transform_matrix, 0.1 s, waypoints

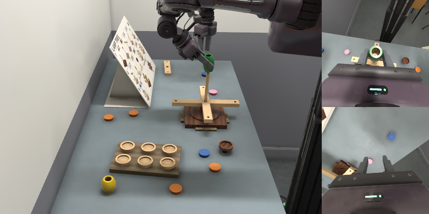R 396 -300 171, 0 0 -100, -42 -91 0, 43. L 331 -10 238, -69 -26 -67, -34 94 -1, 40. Base. Camera 166 1192 764, 24 -83 -51, -96 -28 1
right matrix: 0.908 -0.420 -0.002 0.396 -0.420 -0.908 0.003 -0.300 -0.003 -0.002 -1.000 0.171; gripper: 0.043
left matrix: -0.632 -0.343 -0.695 0.331 -0.223 0.939 -0.260 -0.010 0.742 -0.010 -0.670 0.238; gripper: 0.040
base: 0.000 0.000 0.000

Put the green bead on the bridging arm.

right matrix: 0.909 -0.417 -0.003 0.396 -0.417 -0.909 0.003 -0.301 -0.004 -0.002 -1.000 0.171
left matrix: -0.633 -0.343 -0.694 0.331 -0.223 0.939 -0.261 -0.010 0.741 -0.011 -0.671 0.225; gripper: 0.030
